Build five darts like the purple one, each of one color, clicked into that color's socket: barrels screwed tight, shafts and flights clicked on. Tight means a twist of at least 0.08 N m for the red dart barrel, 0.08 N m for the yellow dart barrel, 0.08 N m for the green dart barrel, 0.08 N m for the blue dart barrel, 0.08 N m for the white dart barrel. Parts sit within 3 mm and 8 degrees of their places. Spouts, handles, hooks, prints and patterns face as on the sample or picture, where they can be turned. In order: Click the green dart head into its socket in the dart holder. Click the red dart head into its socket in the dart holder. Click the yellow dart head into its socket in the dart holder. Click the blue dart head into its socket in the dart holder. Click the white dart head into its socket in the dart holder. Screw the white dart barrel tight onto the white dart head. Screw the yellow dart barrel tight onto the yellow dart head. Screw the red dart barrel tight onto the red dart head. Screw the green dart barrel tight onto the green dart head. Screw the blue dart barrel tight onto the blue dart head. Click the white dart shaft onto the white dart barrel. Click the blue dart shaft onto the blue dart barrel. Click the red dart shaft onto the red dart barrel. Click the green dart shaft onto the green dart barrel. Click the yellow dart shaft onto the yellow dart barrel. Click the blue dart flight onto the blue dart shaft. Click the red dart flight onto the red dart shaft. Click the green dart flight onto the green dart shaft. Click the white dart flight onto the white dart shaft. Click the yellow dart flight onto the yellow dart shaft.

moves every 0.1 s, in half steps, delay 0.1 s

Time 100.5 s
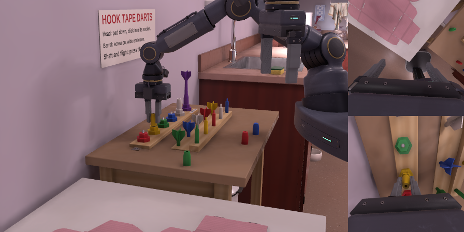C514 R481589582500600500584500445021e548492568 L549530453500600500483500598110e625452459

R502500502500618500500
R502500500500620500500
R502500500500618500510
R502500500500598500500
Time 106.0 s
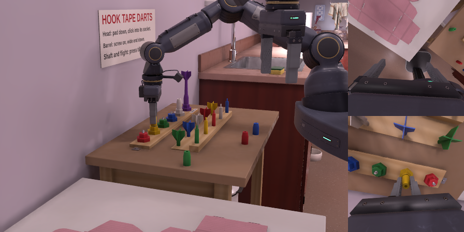C514 R481589583500600500484500401021e547494604 L549530453500600500483500598110e625452459

R502500500500622502500
R502500500500620500500
R502500500500620500500
R502500500500622500500
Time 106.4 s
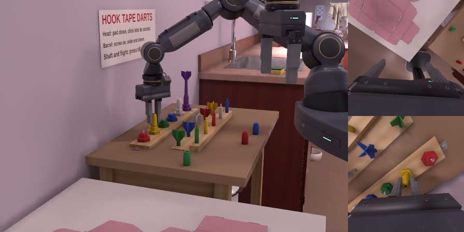C514 R481589583500600500409500460021e547491597 L549530453500600500483500598110e625452459

R502500500500622500500
R502500500500622500500
R502500500500622500500
R502500500500622500500
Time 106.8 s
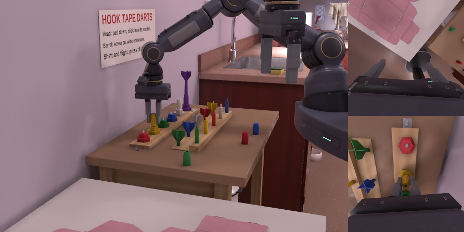C514 R481589583500600500406500535021e547490593 L549530453500600500483500598110e625452459

R502500500500622500500
R502500500500622500500
R502500500500622500500
R502500500500622500500
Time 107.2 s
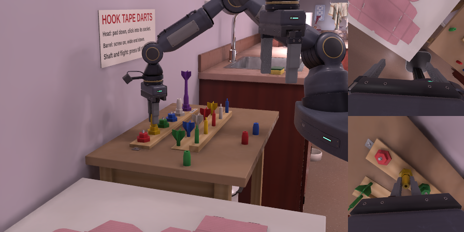C514 R481589583500600500469500595021e547489587 L549530453500600500483500598110e625452459

R502500500502620500500
R502500500502620500500
R502500500500620500500
R502500500500620500500
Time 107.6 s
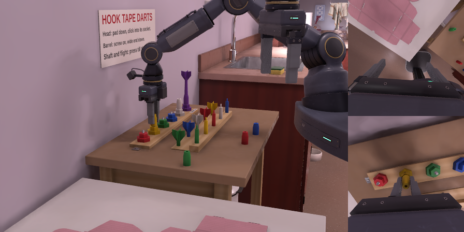C514 R481589583500600500555500584021e547489580 L549530453500600500483500598110e625452459

R502500500500620500500
R502500500500620500500
R502500500500620500500
R502500500500622500500
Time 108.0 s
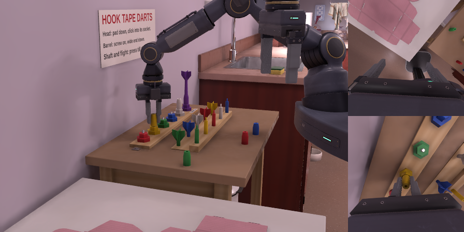C514 R481590582500600500599500511021e547490573 L549530453500600500483500598110e625452459

R502500500500620500500
R502500500500620500500e498520464
R502500502500620500500
R502500500500622500500
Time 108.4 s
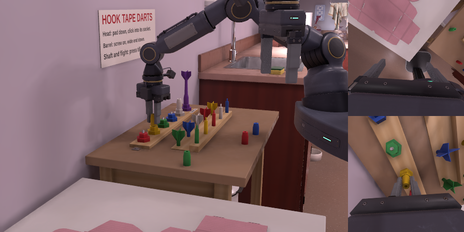C514 R481590583500600500563500422021e548494564 L549530453500600500483500598110e625452459

R502500500500620500510
R502500500500598500500
R502500500500576500500e498524474
R502500500500542500500
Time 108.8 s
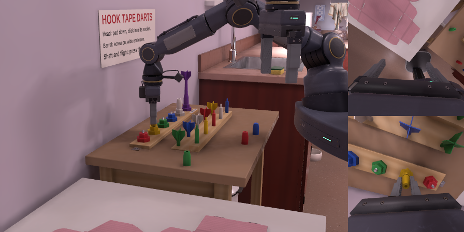C514 R481590583500600500496500400021e548496560 L549530453500600500483500598110e625452459

hold
hold
hold
hold
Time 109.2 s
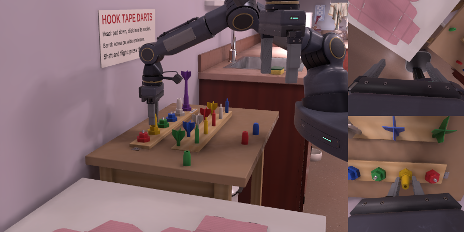C514 R481590582500600500477500403031e548498558 L549530453500600500483500598110e625452459

hold
hold
hold
R503498504
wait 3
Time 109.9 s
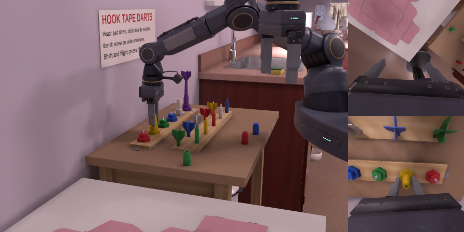C514 R481590583500600500477500403031e548498558 L549530453500600500483500598110e625452459

R502498500500474500500e498502500
R502498500498442500500
R502498500498412500500
R502498502500392500500
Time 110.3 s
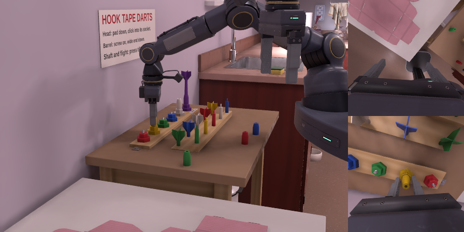C514 R481590583500600500505500400031e548497559 L549530453500600500483500598110e625452459

R502498502500380500500
R500498502500378500500
R500498502500378500500e498490525
R502498500498378500500
